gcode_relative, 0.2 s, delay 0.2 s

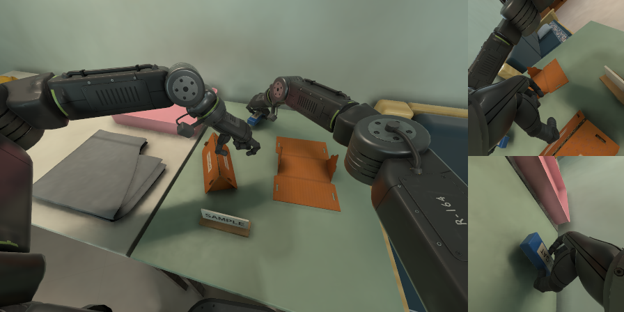R 741 -3 29, 36 -12 -92, 45 89 6, 17, tips 14 19 91, 14 59 91, 5 38 53, -8 35 48, -18 34 43. L 447 46 106, 0 -1 -100, -11 99 -1, 29, tips 13 -11 91, 13 -68 91, 5 -37 63, -8 -34 56, -18 -33 50. Base. Camera 134 11 435, 68 9 -72, 13 -99 0

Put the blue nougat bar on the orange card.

T1 G91 G1 X-22.8 Y-15.2 Z25.9 A0.1 B0.0 C-7.5 S1.8
T1 M100 (ring) -1.0 0.8 -0.9
T1 M100 (little) -0.2 0.9 -0.9
T2 G91 G1 X0.0 Y0.0 Z0.0 A0.0 B0.0 C0.0 S29.1
